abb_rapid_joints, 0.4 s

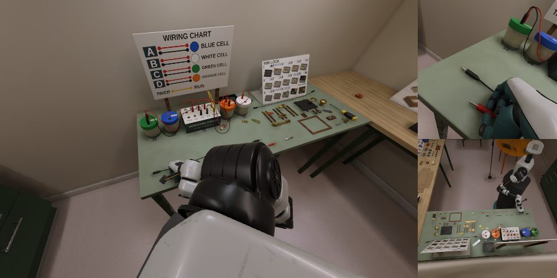R joints -33 14 129 -7 -59 55, 293 -288 -3, 16 22 -96, 80 -59 0, 0, tips 18 35 105, 19 56 107, 7 44 70, -10 40 63, -21 40 56. Torso joints 409. Base. Head -68 50. Camera 21 -75 658, 23 -60 -77, -93 -37 1
MoveAbsJ [-32.9,13.7,128.7,-7.1,-58.7,54.9], vmax, fine, tool0;
g_MoveTo 0.0;
Set_thumb [17.6,35.5,104.9];
Set_index [18.7,56.0,107.2];
Set_middle [6.6,43.6,70.4];
Set_ring [-9.9,40.0,62.5];
Set_little [-21.0,40.0,56.3];
Set_torso [409.4];
Set_base [0.0,0.0,0.0];
Set_head [-68.1,49.9];

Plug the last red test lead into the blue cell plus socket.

MoveAbsJ [-33.0,15.1,131.8,-6.4,-61.8,55.5], vmax, fine, tool0;
Set_thumb [19.2,51.0,97.0];
Set_index [21.9,40.0,97.7];
Set_middle [6.6,43.6,66.4];
Set_ring [-9.9,40.0,59.5];
Set_little [-21.0,40.0,54.3];
Set_base [-0.1,0.0,0.0];
